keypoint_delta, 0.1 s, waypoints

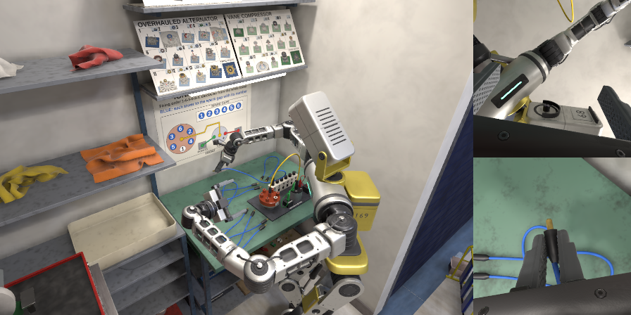R -108 883 1342, -50 87 0, 2 1 100, 14. L -5 699 875, 72 13 68, -39 -74 55, 110. Base. Camera 1043, 0 52 86, 100 1 0

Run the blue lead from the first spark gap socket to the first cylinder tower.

R510423450507503507505503481 L500499500501502500499502500 B500500500
